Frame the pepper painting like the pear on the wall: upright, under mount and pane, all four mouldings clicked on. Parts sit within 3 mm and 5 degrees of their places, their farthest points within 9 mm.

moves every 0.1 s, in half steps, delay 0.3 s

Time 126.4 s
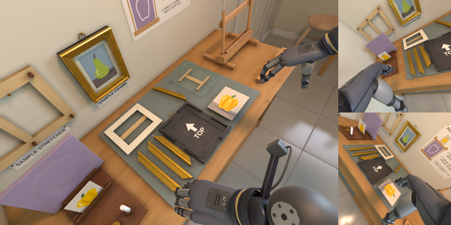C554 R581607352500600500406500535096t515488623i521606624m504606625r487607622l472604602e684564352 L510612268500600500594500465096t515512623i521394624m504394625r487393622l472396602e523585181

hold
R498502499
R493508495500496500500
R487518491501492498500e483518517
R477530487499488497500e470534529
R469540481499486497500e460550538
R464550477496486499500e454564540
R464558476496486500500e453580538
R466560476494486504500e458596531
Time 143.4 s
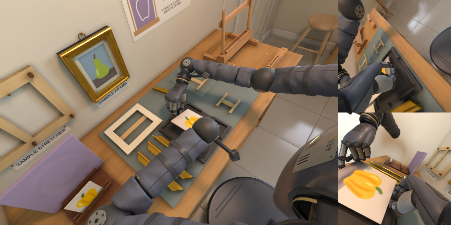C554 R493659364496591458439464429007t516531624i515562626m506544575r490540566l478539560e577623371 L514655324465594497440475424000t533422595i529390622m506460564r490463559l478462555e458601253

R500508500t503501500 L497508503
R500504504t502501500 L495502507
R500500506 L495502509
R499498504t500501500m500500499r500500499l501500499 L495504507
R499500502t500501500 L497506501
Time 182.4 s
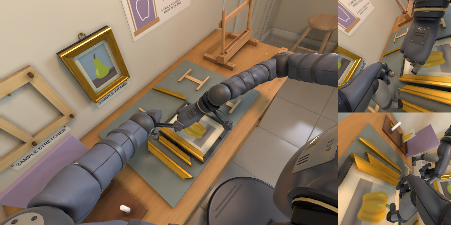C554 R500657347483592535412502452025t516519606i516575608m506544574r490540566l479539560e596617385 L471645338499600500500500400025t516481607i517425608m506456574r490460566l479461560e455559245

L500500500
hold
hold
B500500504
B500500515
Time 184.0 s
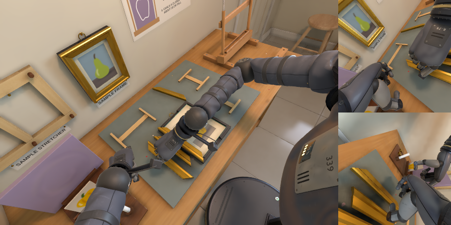C554 R478658315470591527434501425025t516519606i516575608m506544574r490540566l479539560e559617381 L452645298500600500535500406025t516481607i517425608m506456574r490460566l479461560e467561203

hold
hold
R498514495
R496530494
R496544494
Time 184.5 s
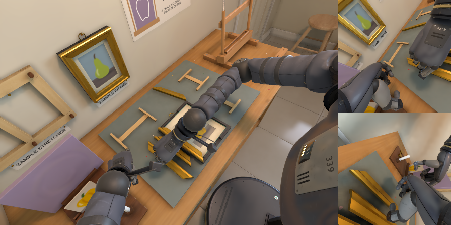C554 R478658315470591527434500425025t516519606i516575608m506544574r490540566l479539560e559617381 L453645298500600500536500407025t516481607i517425608m506456574r490460566l479461560e467561204

R494548493
R495536490
R493520491
R493514491
R494514493
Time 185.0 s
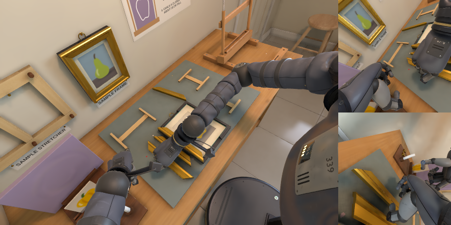C554 R477667313470592527434501425025t516519606i516575608m506544574r490540566l479539560e560622378 L452645298500600500536500407025t516481607i517425608m506456574r490460566l479461560e467561204

R495510496
R497506497t501504500i501496500
Rt501512500i501488500
hold
R502500501i501489500
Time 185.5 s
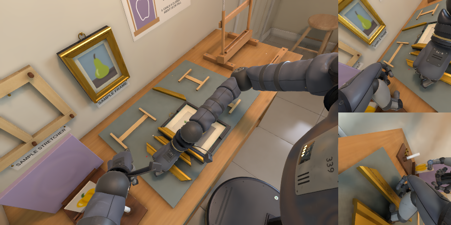C554 R475671312470591527434501425025t516519606i516575608m506544574r490540566l479539560e559624376 L452645298500600500536500407025t516481607i517425608m506456574r490460566l479461560e467561204

Rt499496499i500499499
Rt500497498i501497497m500500498r500500498l500500498
Rt500500498i501496497m500500497r500500497l501500497
Rt501503498m500500497
Rt501506498i501495499m500500497r500500497l501501497
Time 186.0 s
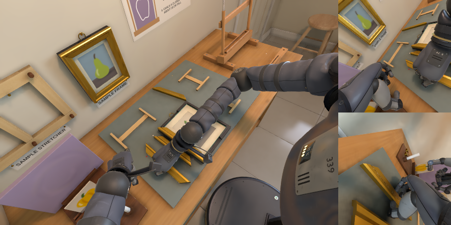C554 R475671311470591527434500425016t516524607i517566608m506544574r490540566l479539560e559624376 L452645298500600500536500407025t516481607i517425608m506456574r490460566l479461560e467561204

Ri501494499m500500497r500500497
R500498500t500504499m500500497l500500498
R500488500t500501499i500496499m500500497r500500497l500500498
R500476500i500496499m500500497l500500498
R500460500r500501498
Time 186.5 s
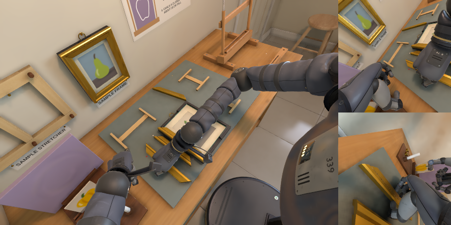C554 R475671311470591527434500425015t517525606i518566608m506544569r490540562l479540555e559624376 L453645298500600500536500407025t516481607i517425608m506456574r490460566l479461560e467561204

R501452503l500501499
R507456509r500502500l500501500
R516468521
R537482544
R556492566
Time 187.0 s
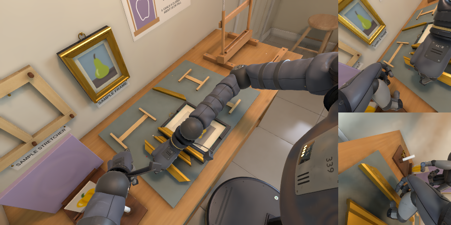C554 R476662312470591527434500425015t517525606i517566608m506544566r490541559l479540553e558620378 L452645298500600500536500407025t516481607i517425608m506456574r490460566l479461560e467561204

R571498583m500500501e590472567
R578500592
R581500596
R581500596t500502500i501495498m500501499r499500499
R579498595t500503499i501494497m500501498r499500498l500500499
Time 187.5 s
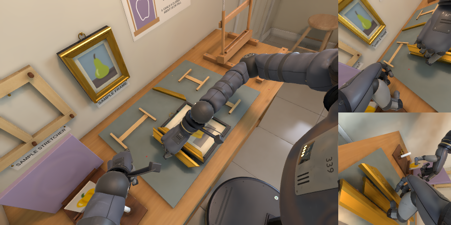C554 R489658328469591527434500425015t517525606i517566608m506544566r490542559l478541554e577614393 L452645298500600500536500407025t516481607i517425608m506456574r490460566l479461560e467561204

R579498595r500501498l500501498
R577500594m500500498r500501498
R575502589t499503498m500500498r500501498
R560508572l500500499
R544514553i501493497
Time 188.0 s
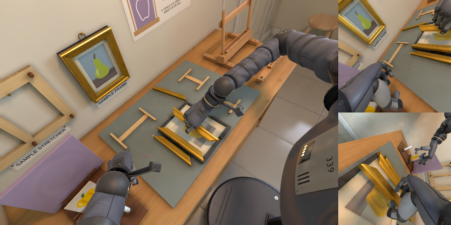C554 R511658353469591527434500425015t518525607i517566608m506545565r490542557l478541552e609598402 L452645298500600500536500407025t516481607i517425608m506456574r490460566l479461560e467561204

R523516528
R508512512
hold
R500502500
hold
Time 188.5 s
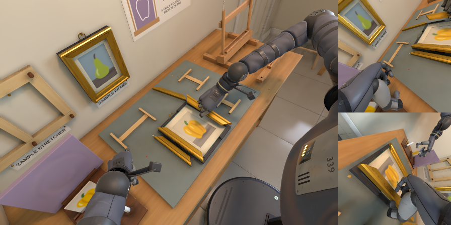C554 R523661368469591527434500425015t518526607i517566608m506545563r490543556l478542551e622590402 L453645298500600500536500407025t516481607i517425608m506456574r490460566l479461560e467561204

hold
R500504500499498497500
R500508500497496497500
R501514498493496495500
R499518497491494495500
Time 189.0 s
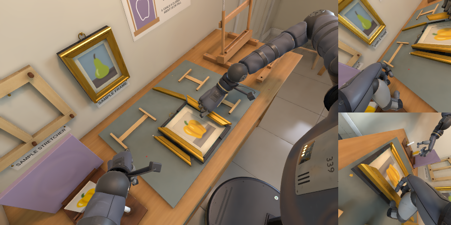C554 R523662368470592526435501424015t518526607i517566608m506545563r490543556l478542551e621590402 L453645298500600500536500407025t516481607i517425608m506456574r490460566l479461560e467561204

R499516497495496496500
R499510497
R499510497
R499512497
R500512500
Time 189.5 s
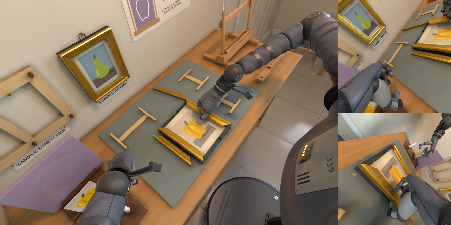C554 R523665367473594521437499422015t518525607i517566608m506545563r490543556l478542551e619592402 L452645298500600500536500407025t516481607i517425608m506456574r490460566l479461560e467561204

R500514500t499502499i501495498
Rt500501500i500498500
R500508500t500499500i500500501
R500500500t501497500i500502500
R502492501t500496500i499504500
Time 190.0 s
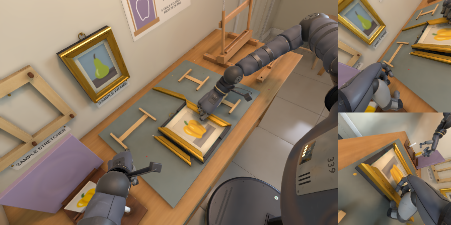C554 R523667367472594521437499422015t517526607i517566607m506545563r490543556l478542551e619593402 L453645298500600500536500407025t516481607i517425608m506456574r490460566l479461560e467561204

R500480500t500495500i500505500
R498472499t499496500i499507500m500499505r500498503l501498504
R496476494i499505500m500498507r500498506l500499503
R491484490t499499500m500498508r500499504l501498506
R487490484m500500506r500500502l500500503
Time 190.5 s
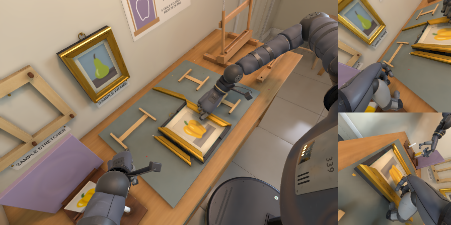C554 R523664367473594521437499422023t517520607i517572608m506544564r490542557l478541552e619592402 L453645298500600500536500407025t516481607i517425608m506456574r490460566l479461560e467561204

R483498483m500501504r500500502l500500503
R488504487l500500502
R495510496r500500502
R500516500m500500501r500500502e493500502
R502520501r500500502l501500501
